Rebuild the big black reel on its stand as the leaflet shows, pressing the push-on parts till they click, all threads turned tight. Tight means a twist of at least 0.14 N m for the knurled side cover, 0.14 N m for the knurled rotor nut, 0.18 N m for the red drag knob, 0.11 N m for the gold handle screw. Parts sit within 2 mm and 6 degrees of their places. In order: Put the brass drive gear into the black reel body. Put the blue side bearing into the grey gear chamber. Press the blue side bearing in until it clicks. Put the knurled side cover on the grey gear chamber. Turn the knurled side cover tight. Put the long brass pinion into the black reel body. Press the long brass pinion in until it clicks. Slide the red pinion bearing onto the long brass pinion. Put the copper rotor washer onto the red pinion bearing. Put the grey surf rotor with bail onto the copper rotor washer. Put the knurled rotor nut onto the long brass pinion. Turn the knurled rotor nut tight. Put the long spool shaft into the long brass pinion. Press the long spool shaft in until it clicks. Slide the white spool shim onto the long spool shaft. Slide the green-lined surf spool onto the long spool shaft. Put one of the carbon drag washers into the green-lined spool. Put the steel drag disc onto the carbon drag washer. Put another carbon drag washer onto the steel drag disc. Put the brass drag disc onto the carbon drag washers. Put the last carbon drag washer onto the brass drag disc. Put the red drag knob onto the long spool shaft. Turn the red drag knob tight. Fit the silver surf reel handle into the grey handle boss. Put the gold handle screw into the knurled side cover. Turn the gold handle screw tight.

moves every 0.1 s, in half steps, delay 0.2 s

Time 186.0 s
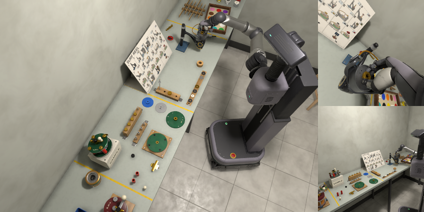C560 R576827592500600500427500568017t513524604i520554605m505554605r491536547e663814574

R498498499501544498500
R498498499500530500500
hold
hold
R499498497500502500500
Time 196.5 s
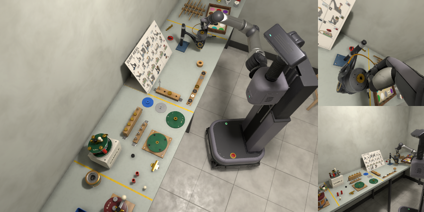C560 R576820592500600500450500587000t521540569i514543605m505537567r492534558e656810575

R503502495504490502500t499499499
R507504495506480505500
R510506494509470509500
R514506494510462512500
R515508492512458513500
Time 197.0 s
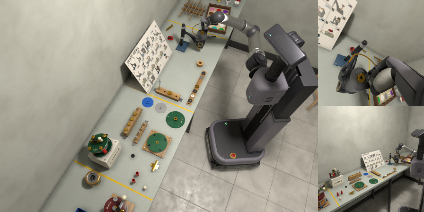C560 R577820592499600501446498584000t518537567i514540605m505536563r492534556e658810575

R515508492513458513500
R515510492513458513500
R515508492513456513500
R515510492512456513500
R515512492510460512500e541536476
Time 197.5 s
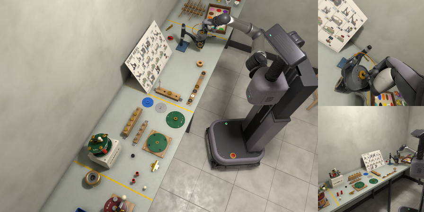C560 R579822591489599508426487566000t518537567i515540604m505536563r492534556e669816572

R512514495509466509500e533534479
R504518497505478507500
R496520500504488504500
R493516501
R496510500500498500500
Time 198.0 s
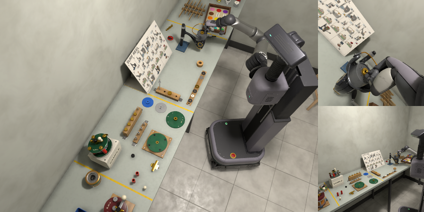C560 R582824590479597510413477543000t518537567i515540604m505536563r492534556e677822568

hold
hold
hold
hold
R485498490
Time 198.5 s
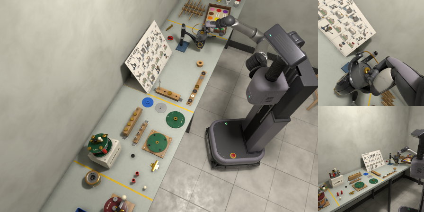C560 R581827590478597510412476541000t518537567i515540604m505536563r492534556e678823567

R470498485
R458498490
R456500502i500502501
R464500522i499505502
R477502537i499508503
R502502546
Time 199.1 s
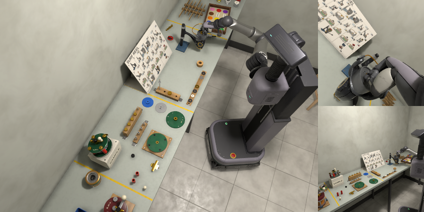C560 R577826589478597510412476541000t518537568i516534602m505536563r492534556e674821569

R525502544i498509503
R543504526i499505502
R544498498i499501500
R532496472
R515496458i499501500
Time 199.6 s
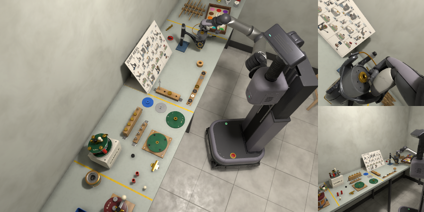C560 R576827596478597510412476541000t518537567i514543606m505536563r492534556e674821570

R493498456i500496499
R475498456i501491498
R459498466i502488498
R447498476i502485497
R451498491i503482496
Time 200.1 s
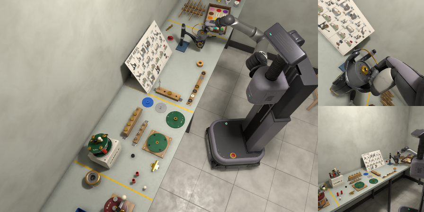C560 R581827593478597511413476543000t518537567i512556608m505536563r492534556e677822568

R479498519i503481496
R508500538i501493498
R526502538
R537500519i501495498
R542498497i501494498
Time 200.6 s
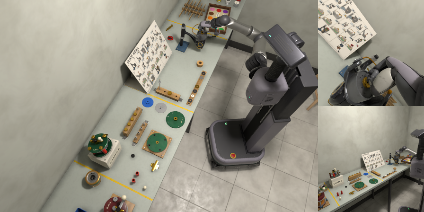C560 R573827592478597510412476541000t518537567i514542605m505536563r492534556e672820570

R533496474
R520498461i501491497
R508498462
Ri501492498
Ri502487496
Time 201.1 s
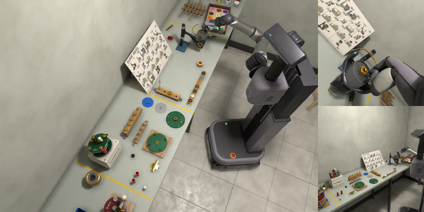C560 R581827594478597510413476542000t518537567i514545606m505536563r492534556e677822568

Ri503485495
Ri503484495
Ri503482494
R492490476i503481494
R492478476501492498500i504480493
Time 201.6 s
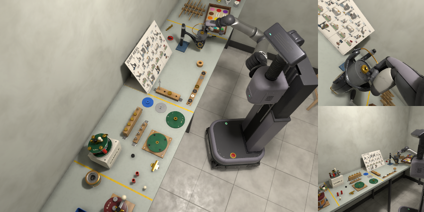C560 R582827593478597511413476543000t518537567i513549607m505536563r492534556e678822567

R489468477500486496500i504480493
R487464478497478492500i504479492
R484466478497470487500i503483493
R484484501496466482500i500499499
R483490512495462479500t500501500i499503501
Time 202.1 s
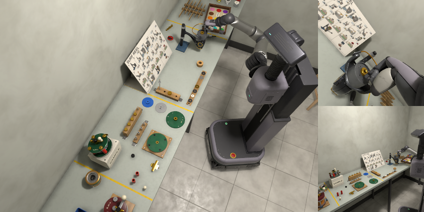C560 R581824591480597509411478539000t518537567i515534602m505536563r492534556e676821569

R483490507495462479500i499503501
R484486501495462479500i499503501
R485486499497466480500
R488490501497470483500
R490494502497478487500
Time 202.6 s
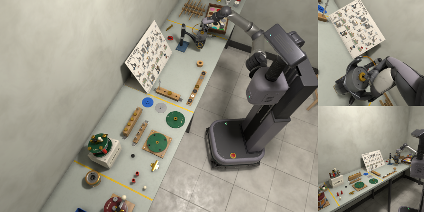C560 R578821591491600502402491516000t518536568i515536603m505536563r492534556e667816573

R494494499497486492500
R496496498
hold
hold
hold
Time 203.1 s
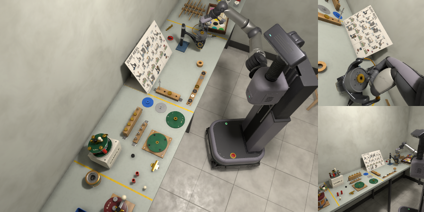C560 R576820592500600500400500501000t518536568i515537603m505536563r492534556e661813574

Rt500501502i499504502
Rt499500513i498516504m500501509
Rt497485531i499532504m499509527
Rt496461534i502542501m499534540
Rt496457523i504536497m500551532
Ri505523496m501541516
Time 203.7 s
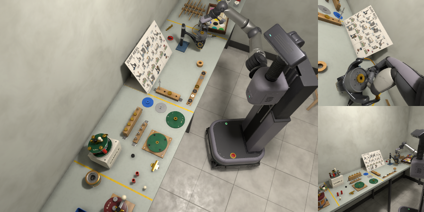C560 R576820592500600500400500501004t516532589i513558608m504539581r492534556e661813574

Rt499483499i505510497m502525502
Rt500492498m501510499
hold
Rm500502500
Rt500501501i500501500m500498501
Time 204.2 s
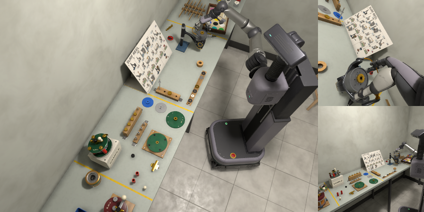C560 R576820592500600500400500501080t513491603i520586605m505588605r492534556e661813574

Rt500514502i500493500m500489501
Rt500517501i500490500m500488500
Rt500511501i500490500m500489500
Ri500491500m500489500
Rt500502499i500490500m500488500
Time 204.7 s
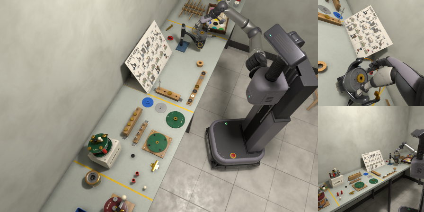C560 R576820592500600500400500501064t512501605i520577606m505579605r492534556e661813574

Rt500501498i500490500m500488500
Rt500506499i500490500
Rt500509500i500494500m500494500
Rt500510500i500496500
Rt500501499i500497499m500497499
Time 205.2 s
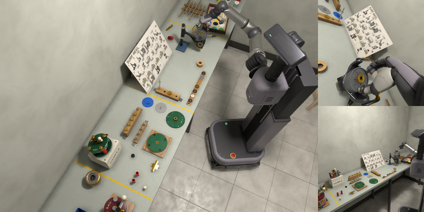C560 R576820592500600500400500501043t513508605i520563606m505564606r492534556e661813574

Rt501509498i500494498m500493498r500500498
Rt500502500i500499500m500499500r500500499
R501506498t501510499i500497499m500496499r500500499
R501520498t500501501i500503501m500503501r500500501
R501534498
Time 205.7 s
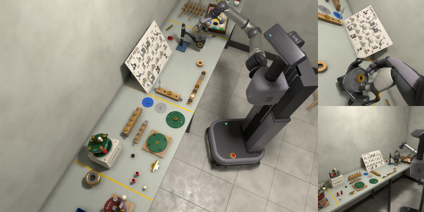C560 R576820592500600500400500501028t513517604i520558605m505558605r492534555e661813574

R499540497
R499532497
R499520497
hold
hold
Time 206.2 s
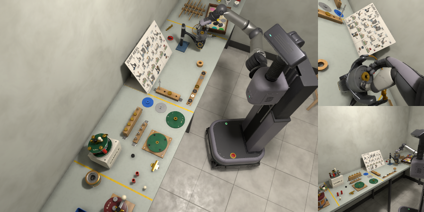C560 R576826592500600500400500501029t513518605i520560606m505560605r492534555e663814574

hold
Rt500502500i500498500m500499500
Rt500506500i500494500m500495500
hold
Rt500506500i500494500m500495500
Rt499500500i500499500m500495500
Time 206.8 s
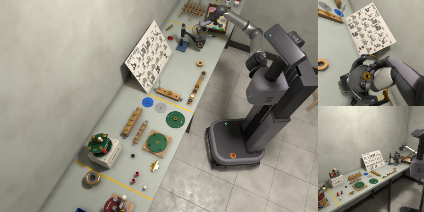C560 R577827592500600500400500501023t513521605i520557606m505558605r492534555e664814574

Rt500505499i500496499m500497499
Rt501515495i499492497m500494497r500500498
Rt502523491i498488496m500491495
Rt502519494i498491497m500493497r500500497
R498498499502508501500i498490497m499492497
R498498499502522501500m499491497r500500498
R498498499502536501500t502519494i499489497r500500498
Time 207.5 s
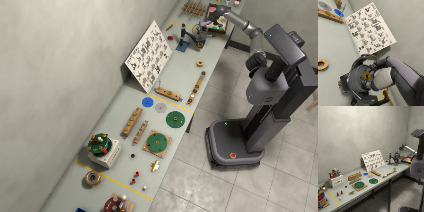C560 R577827592500600500400500501018t513524604i520554605m506555605r492534553e664814574

R500498500500544500500t502521493r500500498
R500498500500546500500t504523491i498488496m500489495r500500498
R500498500500548500500t505526490i498487496m500488495r500500498
R500498500500548500500t506525490r500500498
R500498500500548500500t507525490r500501498
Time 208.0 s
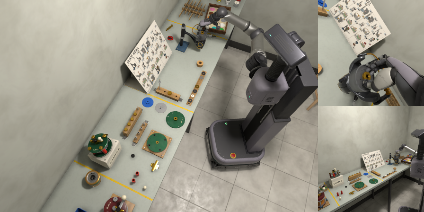C560 R576827592500600500403500525017t510524604i521553605m505555605r492534550e665814573

R500498500500548500500
R500498500500548500500t510525490
R500498500500548500500
R500498500500548500500t512525490i496488495r500501499
R500498500501542498500
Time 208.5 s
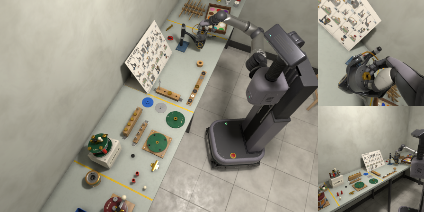C560 R576827592500600500417500555016t507525604i522552605m506555605r492535548e665813573

R500498500501534498500
R502498501501524498500t512525490m499486494
R502498501500520500500
R500498500500494500500
Rt513526489
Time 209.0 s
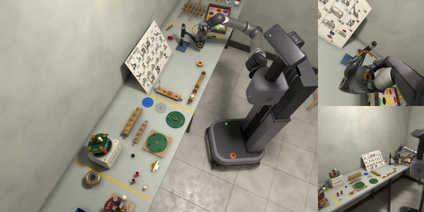C560 R576827591500600500432500573016t509525604i521551605m506556605r492536547e663811574

hold
hold
hold
Rt504515496i498494498m499492497
R504498500t492496501i501501500m500499500
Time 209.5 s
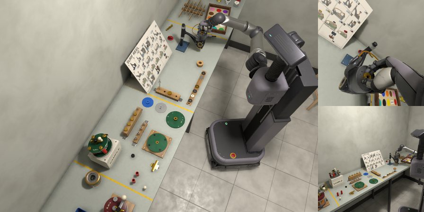C560 R576827591500600500429500571014t518527604i521551605m506555605r492536547e663812574

Rt488483505i501504501m501504501
Rt488482505i501506501m501505501
Rt489482504i501506501m500505500
Rt489483503i500508501m500506500r500499502
Rt492488501r500499504
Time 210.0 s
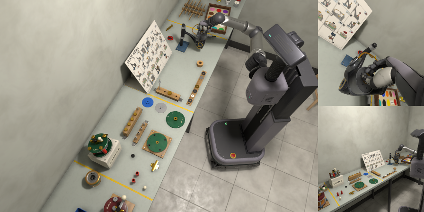C560 R575826591499600500430499571013t519529603i521553605m506558606r492536547e662811574

Rt497495500i499504500m499501500r500499504
Rt501500500r500499505
Ri499501500r500499504
Rt502502500r500499504
hold
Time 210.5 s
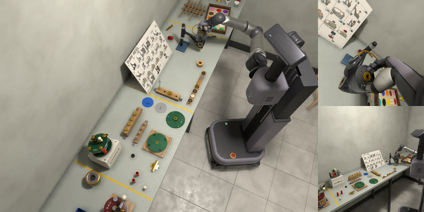C560 R576827592500600500429500571031t511516604i521560605m505561606r492534552e663812574

hold
R499484497
R501468498t500504500i500495500m500495500
R513448502500502500500t500505500i500494500m500494500
R529436506i500494500m500494500
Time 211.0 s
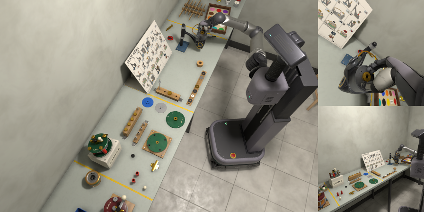C560 R576826591500600500429500571030t513518604i520561606m505561606r492533555e663812574

R555444510500504500500t500504500i500494500m500494500
R573460515500506500500t500504500i500494500m500494500
R573478515t500504500i500494500m500494500
R559486512500504500500t500504500i500495500m500495500
R536492505t500505500
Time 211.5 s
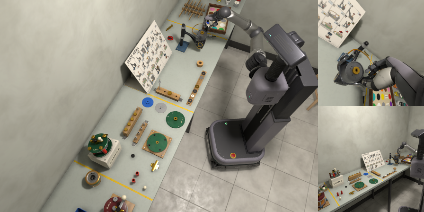C560 R586816594500600500431500573012t513525605i520550606m505550606r492533555e666813573

R515498501t500505500
R505512498t500503500i500499499m500499499
R499528497t500506498i499496498m500496498
R499544497t500502500i500500499m500499500
R498552499i500501500
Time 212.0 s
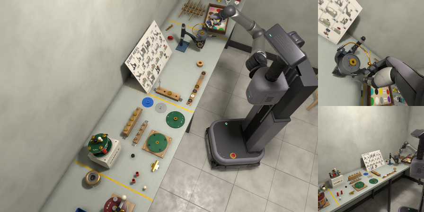C560 R591816595500600500432500573004t513530605i520546605m505547605r492533555e669814572

R495542509i500502501m500502501
R493526519
R489510521
R491502518
R491500513
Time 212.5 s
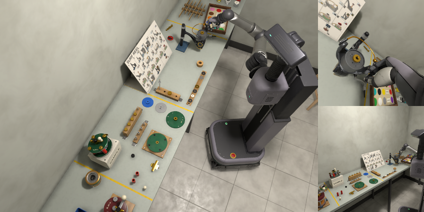C560 R590824597500600500432500573002t513532605i520547605m505547606r492533555e672816571

R493500510
R493498510
R494498508
R495498506
R497498501
